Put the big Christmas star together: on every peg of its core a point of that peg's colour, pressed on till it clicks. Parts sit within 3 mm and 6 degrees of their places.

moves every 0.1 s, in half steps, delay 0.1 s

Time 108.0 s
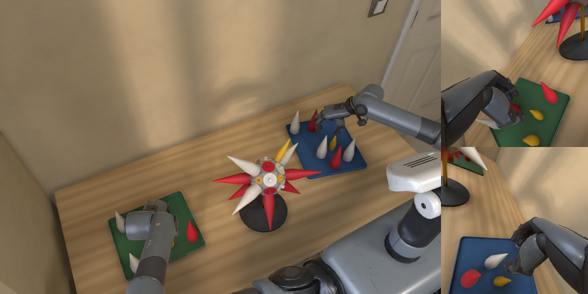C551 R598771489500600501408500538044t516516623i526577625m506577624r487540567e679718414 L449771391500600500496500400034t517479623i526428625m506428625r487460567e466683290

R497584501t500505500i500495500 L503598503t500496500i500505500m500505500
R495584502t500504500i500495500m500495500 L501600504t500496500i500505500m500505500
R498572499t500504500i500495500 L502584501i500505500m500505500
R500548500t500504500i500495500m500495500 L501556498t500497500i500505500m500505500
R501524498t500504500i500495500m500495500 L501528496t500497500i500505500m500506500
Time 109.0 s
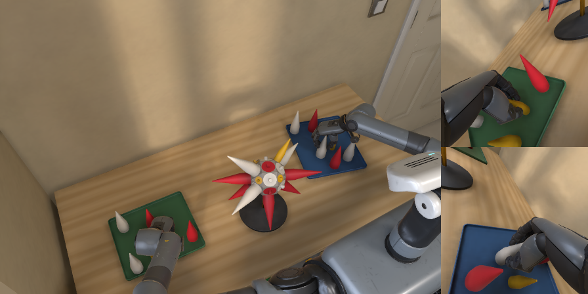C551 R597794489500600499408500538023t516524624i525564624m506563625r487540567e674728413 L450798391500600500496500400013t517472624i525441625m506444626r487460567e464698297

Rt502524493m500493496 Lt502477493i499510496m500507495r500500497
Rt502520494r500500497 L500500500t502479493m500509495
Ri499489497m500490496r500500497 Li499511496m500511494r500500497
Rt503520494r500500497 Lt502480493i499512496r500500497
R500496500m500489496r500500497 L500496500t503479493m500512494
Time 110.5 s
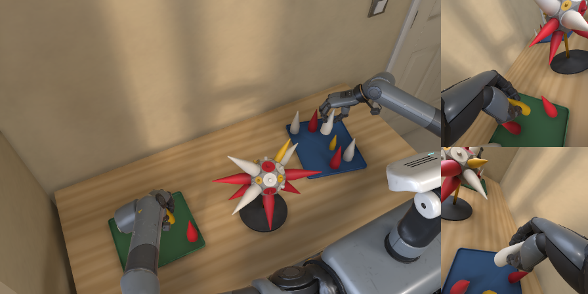C551 R596751486485599505404484522017t516530623i525563625m506563624r487542557e683713412 L453763398512599508474510404009t516468623i524442625m506443625r486458556e465686294

R473422422508466531500 L524400521534548493500
R467438409509464533500 L529408515536550496500
R463450404509464533500 L540416508537550498500
R459458400509464533500 L550424503536548500500
R456464397508466531500 L560436494535544502500
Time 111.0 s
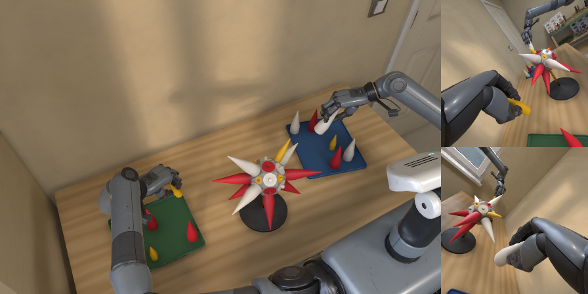C551 R587730465456590505411457489017t516530623i525563625m506563624r486542556e689716405 L461737403524593529437538432009t517468623i524442625m506443625r486457556e464686296

R454470396509468529500e494546481 L567450486533540501500
R451478399508472526500e491542484 L571466481530536498500e504512484
R449486405506476524500e487540489 L572476477531532496500e501540479
R441504417504480518500e482536498 L575490474536532496500e503564475
R433522433503484514500e474532508 L580504473542534496500e504576478
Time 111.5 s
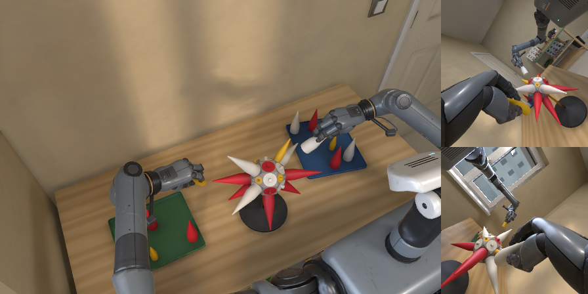C551 R572723435434575496433438460017t516530623i525563625m506563624r486542556e686729400 L482724400538579547418553477009t517468623i524442625m506443625r486457556e465693291

R439530457503490510500e473526511 L587516483547536500500e506590489
R454534479e478518509 L592526493545536504500e509608505
R474524495e487510506 L590536509540532508500e515618524
R492510499499500502500e495504502 L587542523532528512500e520616544
L569540531520518509500e519586547
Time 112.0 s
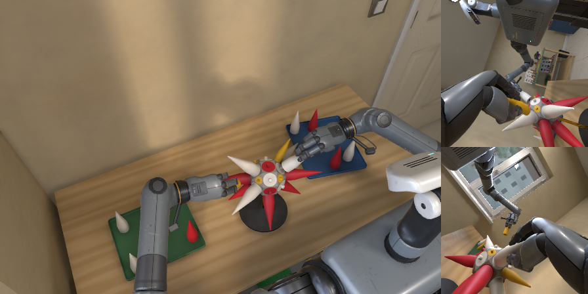C551 R559730426430571493439435455017t516530623i525563625m506563624r486542556e681734402 L507730399554559560417549526009t517468623i524442625m506443625r486457556e468721295

L546532532509508505500
L524520521
R500500500 L508508507502500501500
hold
L499500497
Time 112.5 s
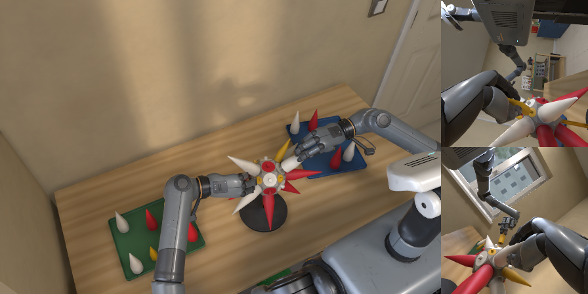C551 R560730427430571493439435455017t516530623i525563625m506563624r486542556e681734402 L516736404555557561417544535009t517468623i524442625m506443625r486457556e470727300

hold
hold
hold
R499498504498498499500 L502504501
R498498506497496501500 L504510499
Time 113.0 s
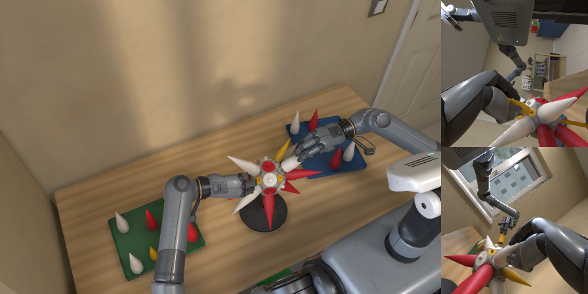C551 R560730427430571492439435455017t516530623i525563625m506563624r486542556e681734402 L516736404555557561417544535009t517468623i524442625m506443625r486457556e470728300

R498498506497496503500 L504512499501500498500
R498500506 L504510501
R497502501 L503506503
R496504499498500499500 L503504503
R494506500 L504504506
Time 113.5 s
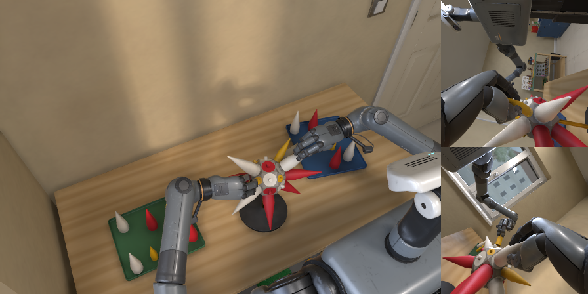C551 R559730428429570489441433455017t516530623i525563625m506563624r486542556e679735403 L517738405556556561417544535009t517468623i524442625m506443625r486457556e471729300

R492508499 L506506506
R492508499 L506506506
R492508499 L506506506
R492508499 L505508508
R492508499 L505508508
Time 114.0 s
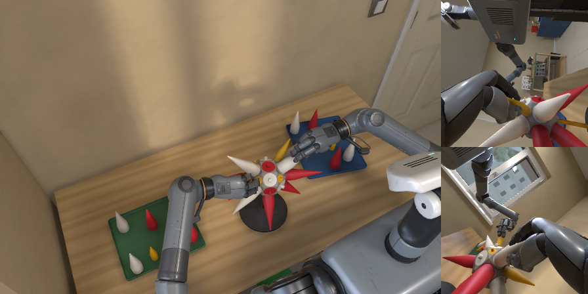C551 R556732427429570489441433456017t516530623i525563625m506563624r486542556e678736404 L519740407556556561417544535009t517468623i524442625m506443625r486457556e471730302

R492506499 L506506506
R490510498 L507510509
R487514500 L509512512
R485516501 L510514514
R498502506500500500500 L498502506
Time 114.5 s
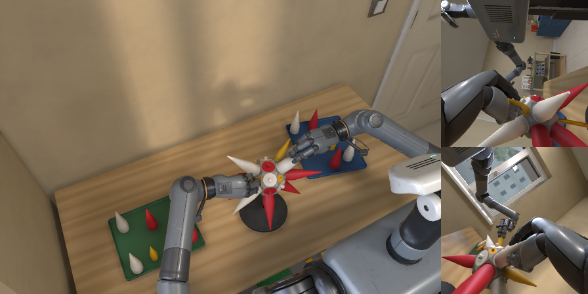C551 R556733427429570490441433455017t516529623i525562625m506562624r486542556e677736404 L519740407555556561417544535010t517469623i524443625m506444624r486457556e472731303

R499502504 L499502504
hold
hold
hold
hold
R499500502 L500500500
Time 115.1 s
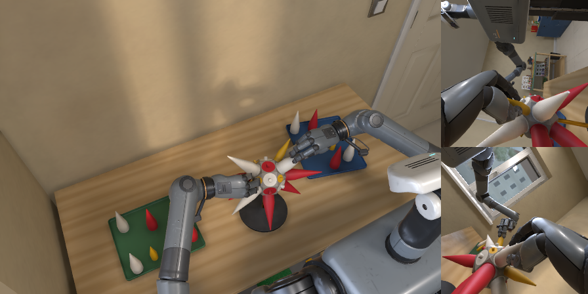C551 R556733427429570490441433455017t516529623i525562625m506563624r486542556e677736404 L519740407556556561417544535009t517469623i524443625m506443625r486457556e471731303

R502498501 L499500497
R502496501500498500500 L499498497
hold
R502496501500500500500
hold
R500498500t502521493i499489496m500490496 Lt502479493i499511496m500511495
Rt501507498i500496499m500497499 L500500500t501493498i500504499m500504498
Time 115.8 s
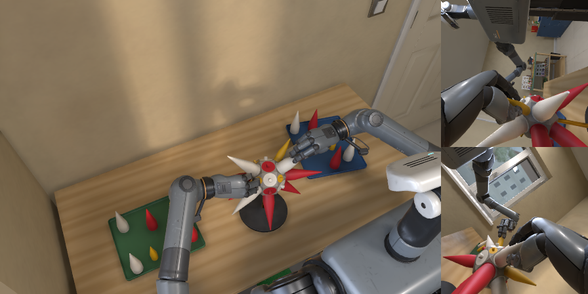C551 R556733427429570489441433455017t516529623i525562625m506563624r486542556e677736404 L519740407556556561417544535010t517469623i524442625m506443625r486457556e471731302

Rt500499500i500501500m500501500 L499498497t500501500i500499500m500499500
R512486502t500499500i500501500m500502500 L490488488t500501500i500499500m500498500
R531468503t500499500i500502500m500503500 L475476474500498500500t500501500i500498500m500497500
R552448502t500498500i500502500m500503500 L453464460496492499500t500502500i500498500m500497500
R569430504t500494500i501508500m500507500r500499504 L434460453490484498500t500505500i501493500m500493500r500501502
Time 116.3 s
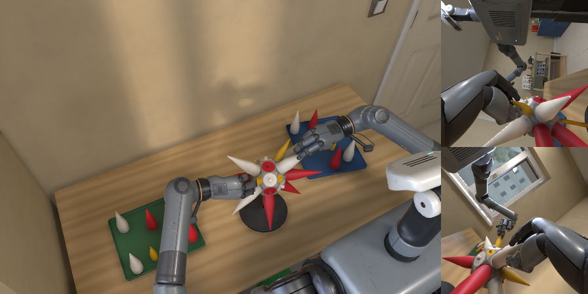C551 R563726428429570490441433455022t516526623i525565625m506565624r486542556e681734402 L513735402554557562417545532014t517471623i525440625m506441625r486457556e471728297

R578416503501500492500t500489500i501512500m500512500r500498506e538458490 L415476471482472496500t500510500i501488500m500487500r500501505e506484449
R573408505500500481500t501499500i500503500m500502500r500498508e536436507 L402496494476458491500t500514500i501484500m500484500r500503506e507486458
R528408504503500469500t501497500i500504500m500504500e512408543 L401508509470452489500t500509501r500502506e501474462
R477414498503500461500t500493500i501507500m500507500r500500504e485384576 L408512514469450491500t500504500r500501505e498462465
R446440496503504456500t500486500i501514500m500514500 L414514514469448491500r500500504e497458467
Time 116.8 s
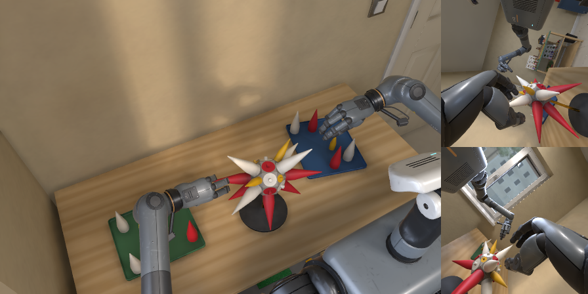C551 R575704428441581491431445454036t517520623i526573625m506573624r487540565e687721404 L490733399537567564415553494044t516484624i526424625m506424625r487460563e471723287

R436466496503510456500t500483500i502517500m500517500e449404571 L419514511469446491500e496450471
R434482493502518458500t500485500i501515500m500515500r500500501e437428562 L426512511469446491500e494440475
R437490492502528460500 L431512513469448491500e492428482
R441496493500540466500 L433516514469448491500e491424495
R442502496498548471500 L433518516469446491500
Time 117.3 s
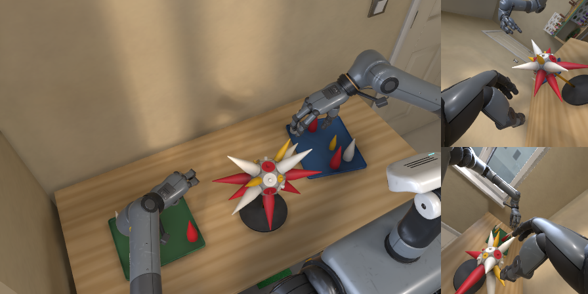C551 R558697427480598499406480472079t516499623i528594625m506594624r487540567e669693425 L466738403512584552441548436044t517483623i526423625m506423625r487460566e469704280

R447508494497552478500 L437520516470448494500
R453512494498556482500 L441524515472454494500
R459514496497558486500 L446522514475458493500
R461518497497560490500 L449522511477460494500
R462522495500560494500 L451526512479462494500
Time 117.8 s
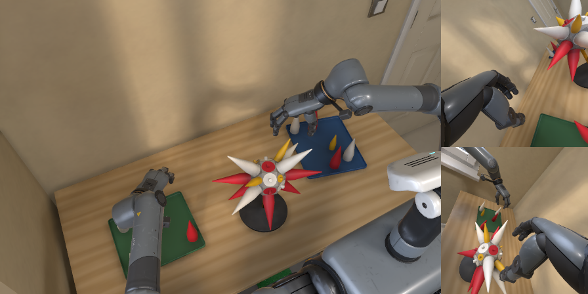C551 R546701426497600500403497524080t516499623i528595625m506595624r487540567e656685431 L450745406500595531478530407044t517483623i526423625m506423625r487460566e467690285

R464524493499562496500 L451532512479462494500
R466530494501562498500 L447544513476460496500
R468536495501562498500 L441558515474456495500
R467546497500560500500 L445574516475456493500
R467558497502558501500 L455586513477462494500
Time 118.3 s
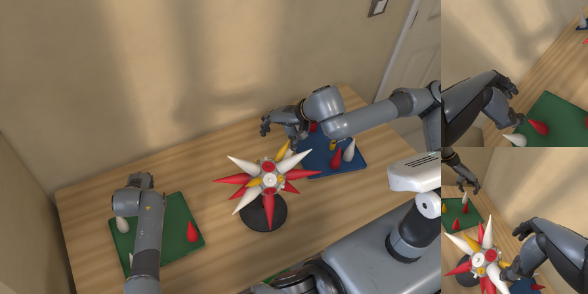C551 R537709425500600499433501574080t516499623i528595625m506595624r487540567e639683435 L435758408499600509517509402044t517483623i526423625m506423625r487460566e464699295

R472572496502556501500 L473580509484472498500
R480578497502550501500e442522502 L488562504491484501500
R491572497502536501500e461522501 L497534501496494501500
R497556497502520501500e478520501
R501532496500508500500e488512498
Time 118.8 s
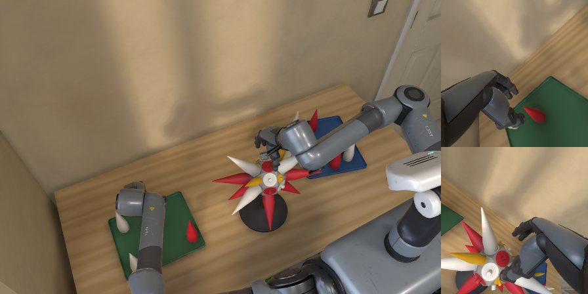C551 R532728425500600500466500594080t516499623i528595625m506595624r487540567e625689436 L430771409500600500531500405044t517483623i526423625m506423625r487460566e464707302

hold
R500500500
R497496501500500500500
R500500500
hold
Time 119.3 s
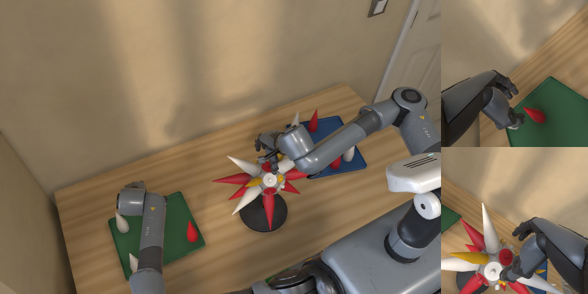C551 R532730425500600500467500594080t516499623i528595625m506595624r487540567e625689436 L431771409500600500530500405044t517483623i526423625m506423625r487460566e464708301

hold
Rt500495500i501506498m500503500r500500501
Rt500484497i502518493m500513497r500502515
Rt500473490i503524489m500520493r499526541
Rt501473486i503528484m500528487r495562545
Rt501480486i502519487m500520489r493586519
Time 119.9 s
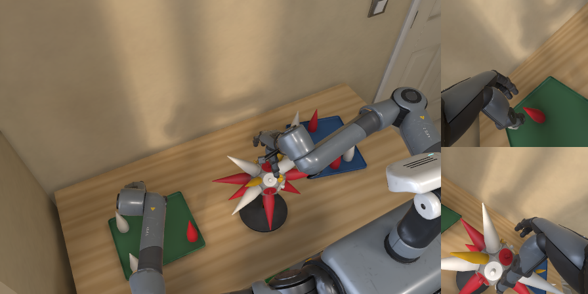C551 R532730425500600500467500594096t516478618i530615617m506611620r487551597e625689436 L431771409500600500530500405044t517483623i526423625m506423625r487460566e464708301

Rm500514491
Rm500508494
Rr499510494
R500504500t500502501i500498503m500497503r500499502 L500506500t500497500i500504499m500504499
R502528501t500505503i499495504 L500532500t500495500i499506499m500506499
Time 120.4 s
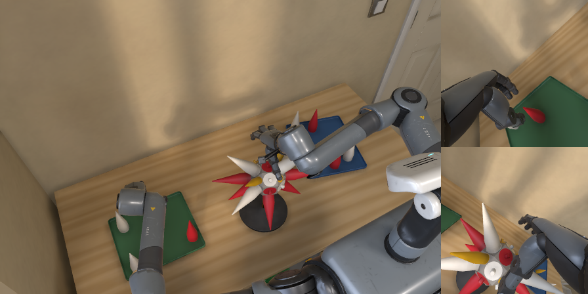C551 R532730425500600500467500594096t517463607i532630606m506631608r480630604e625689436 L431771409500600500530500405044t517483623i526423625m506423625r487460566e464708301

R503554503i499495504m500495504r500496504 L502564501m500505500
R501572503500498500500t500504505i499494505m500495504r500495504 L503584503t500496500i500504500m500504500
R500576500t499504505m500495504r501495504 L501588503t500497500i500503500m500504500
R500562500t499505505i500496504m500495504r501495504e504526499 L502572501t500497500i500503500m500505500
R500542500t500505503i499495504m500495504r500496504e504516499 L502548501t500496500i500503500m500505500
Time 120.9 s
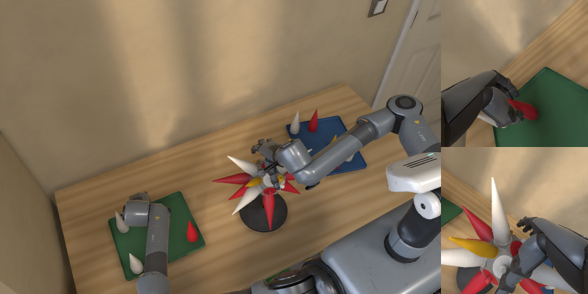C551 R532747425500600500466500594096t517471614i531622614m506621616r480622612e626698436 L431792409500600500530500405030t517477623i526430624m506432624r487460566e466718305

R503520499i499494504m500495504r500495503e500504500 L501524498t500496500i500503500m500505500
R503508499i499493504m500495503r501495504e500502500 L501508498t500496500i500503500m500505500
Rt500497498i499494504m500494503r501494504 Lt500496500i500503500m500505500
Ri499495503m500494503 Lt500496499i500501500m500502499
Ri499495503m500495503r501494503 Lt501485496i500505499m500506497r500499498
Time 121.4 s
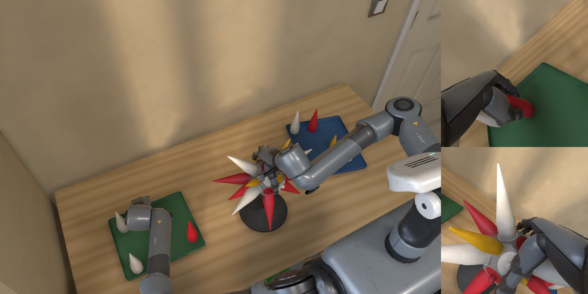C551 R532750425500600500466500594096t517476617i530614619m506614620r481615617e626698436 L431795409500600500530500405023t517474624i525434624m506437625r487460566e467720306

Ri499494503m500496502r501494503 Lt503475492i499510497m500510495r500500497
R501498498m500496503r501495503 Lt503473490i499512496m500512494
Ri500500499m500496502r500495502 Lt503473491i499514496m500515494r500500497
Ri500500499m500495501r500495501 Lt503474491r500500497
Rt500504503i500497502m500498500
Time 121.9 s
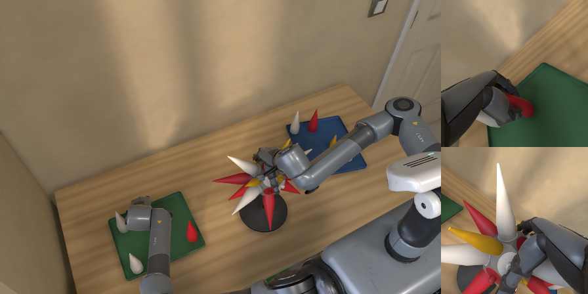C551 R532750425500600500467500594096t517469612i529610621m506609624r482607621e626698436 L431795409500600500530500405020t517471623i525434624m506436625r487460562e466720306

Rt500513507i499490504m500495501 Lm500515493r500500497
Rt500522510i499484505m500492501r500499500
Rt500523508i499483504m500491501
Rt500519507i499483505m500489502r500498500 Lr500499498
Rt501525506i498477505m500483501r500495500
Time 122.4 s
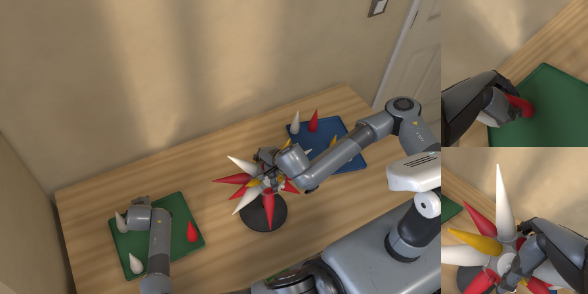C551 R532750425500600500466500594096t516481619i529607623m506607624r482604621e626698436 L431795409500600500530500405020t517471623i525434624m506436625r487460559e466720306

Rt501526504i498476505r501492500
Ri498475505r500495501 Lr500499499
Ri498475505r500495501
hold
Rt500521503m500480501
hold
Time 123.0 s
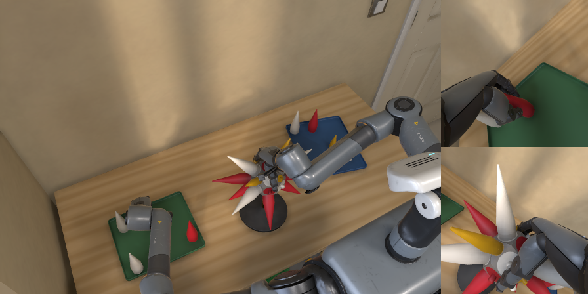C551 R532749425500600499466501594096t517484621i529609622m506608624r482602621e626698436 L431795409500600500530500405020t517471623i525434624m506436625r487458557e467720306

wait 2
R500504500502494501500
R500504500502486501500
R500504500500478500500t497520503i498472506
R499504497501472498500
R496504494503466499500t488521503i498472506r500495501
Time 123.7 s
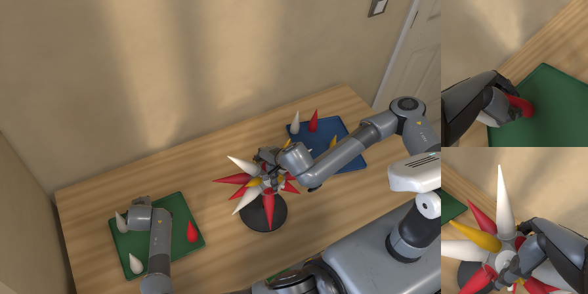C551 R533749426500600499457501590096t526484621i529608623m506606624r483599621e630698436 L431795409500600500530500405020t517471623i525434624m506436625r487458557e467720306

R496504492502460501500t483521502i498473505
R496506492502454501500t481521502i499475505r501497500 L499500497500498500500
R496506492500448500500t479521502i499476505m501483501r501498500 L499496497
R499506491500442500500t476522502i499476505m501483501r501498500e541484498 L498474499
R502506494502438501500t475521501i499476505m501482501r501497500e544484497 L499446502501498498500
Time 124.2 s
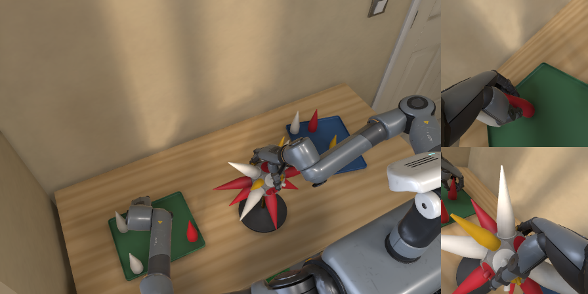C551 R533749425500600499436501577096t528483621i529607623m506606624r483598621e636697436 L431795409500600500531500405020t517471623i525434624m506436625r487458557e466720305

R504506495503436499500t474522501i500476505m501482501r501497500 L505418504501490496500
R507506498503438499500t478521501i500474505m502482501r502495501 L511404504501478492500
R506506500502438501500i500476505m502481501r502494501 L516408510502462482500
R504506501502436501500i500476505m502481501r502494501 L522420514503450474500
R503506503503436499500i500475505m502481501r502494501 L533430514503446469500
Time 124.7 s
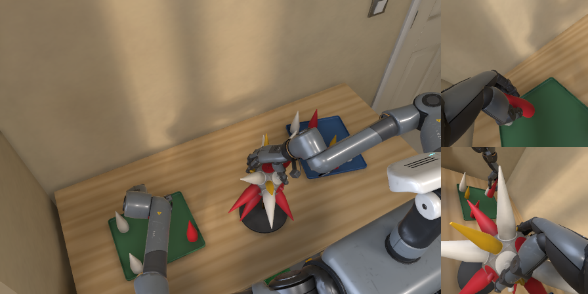C551 R533749424500600499408500540096t520483621i529607623m506607624r483600621e644693435 L433774410507600502547499412020t517471623i525434624m506436625r487458557e465712301

R502506501502438501500i500474505m502481501r502494501 L537440509502450471500e496480499
R502506501502458501500i500475505m502481501r502494501 L524464504500470481500
R500506500502478501500i500475505m502481501r502494501
Rt483520501i500476505m502480501r502494501 L501500503
Ri500475505m502480501r502494501
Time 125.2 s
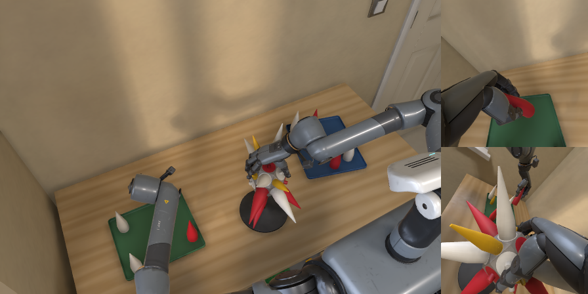C551 R533749424499600499400499507096t517483620i529607623m506607624r483601621e647690434 L441761412524597510573489432020t517471623i525434624m506436625r487458557e464708301

Ri500475505m502480501r502493501
Rt487519501i500475505m502480501r502493501
Ri500475505m502480501r502493502
Rt490519501i500475505m502480501r502492502 L497502503
Ri500476505m502480501r502492502
